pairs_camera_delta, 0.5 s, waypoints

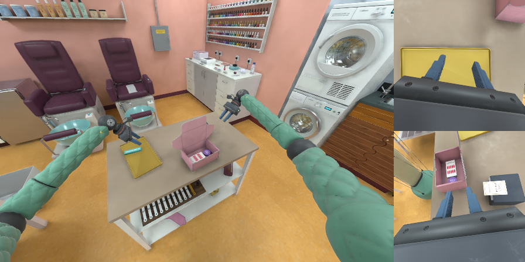R 184 -86 930, -64 76 8, -55 -53 65, 30. L -384 60 863, 49 50 71, 43 57 -70, 59. Base. Head -2 39. Camera 746, 0 -78 -63

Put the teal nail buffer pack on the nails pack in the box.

R: position x=+0 y=+0 z=+0 | L: position x=-112 y=+28 z=+63 rotation rx=+1.0 ry=+4.1 rz=+1.3 | base forward=+0 left=+0 turn_left=+0.0 | head pan=+0.1 tilt=+0.0
